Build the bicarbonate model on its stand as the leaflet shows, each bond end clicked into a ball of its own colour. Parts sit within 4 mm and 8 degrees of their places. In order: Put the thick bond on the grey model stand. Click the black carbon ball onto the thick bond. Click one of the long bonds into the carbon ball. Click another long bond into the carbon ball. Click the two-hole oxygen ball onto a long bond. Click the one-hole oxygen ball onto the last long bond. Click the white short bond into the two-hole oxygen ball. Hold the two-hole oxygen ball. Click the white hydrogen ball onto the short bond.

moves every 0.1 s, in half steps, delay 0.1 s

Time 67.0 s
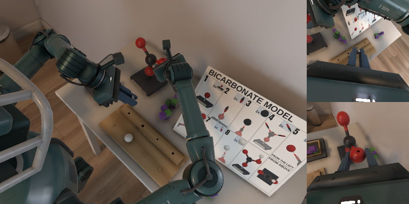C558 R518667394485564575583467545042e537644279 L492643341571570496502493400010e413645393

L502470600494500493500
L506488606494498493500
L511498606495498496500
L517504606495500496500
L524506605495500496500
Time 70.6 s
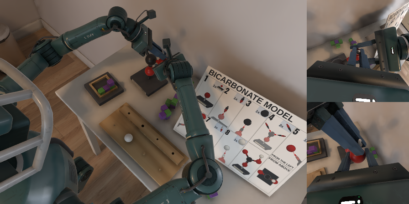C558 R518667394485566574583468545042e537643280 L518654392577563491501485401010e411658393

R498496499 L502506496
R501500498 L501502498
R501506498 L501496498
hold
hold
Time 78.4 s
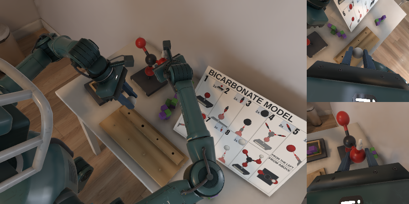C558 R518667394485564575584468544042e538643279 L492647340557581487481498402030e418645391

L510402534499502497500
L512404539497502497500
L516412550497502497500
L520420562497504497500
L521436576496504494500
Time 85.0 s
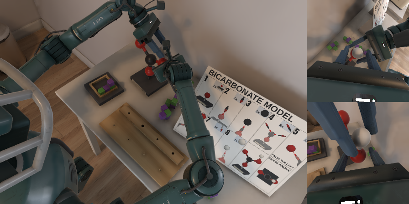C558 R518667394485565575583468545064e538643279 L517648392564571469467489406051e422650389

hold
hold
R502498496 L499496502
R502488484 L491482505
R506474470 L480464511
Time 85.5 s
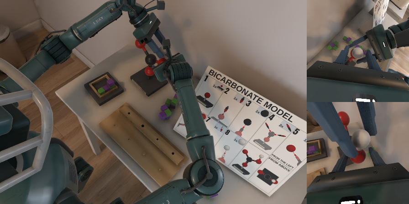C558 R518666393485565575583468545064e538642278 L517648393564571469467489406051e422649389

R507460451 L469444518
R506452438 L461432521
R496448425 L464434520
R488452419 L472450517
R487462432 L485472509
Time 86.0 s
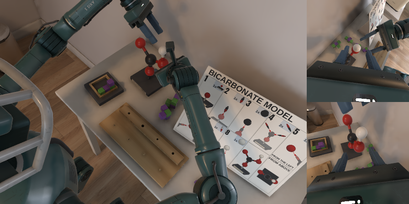C558 R518655378485564575584467544064e544637264 L509633397564571469467489406051e419639390

R490474451
R493488475
R497496492
hold
hold
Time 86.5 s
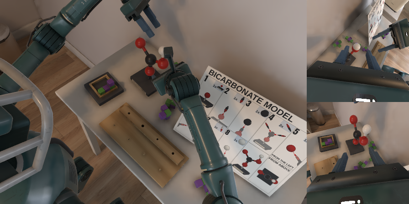C558 R516650369485565575584468544064e545635258 L507630398564571469467489406051e419639390

hold
hold
hold
hold
hold
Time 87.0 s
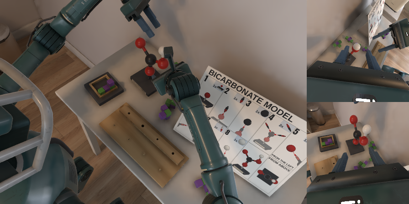C558 R516650369485565575584468545064e545635258 L508630398564571469467489406051e419639390

hold
hold
hold
hold
hold
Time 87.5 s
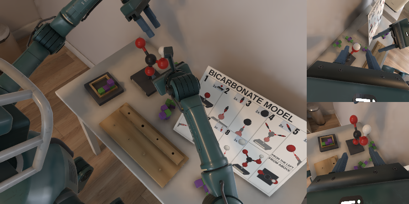C558 R516650369485565575584468545064e545635258 L508630398564571469467489406051e419639390

done
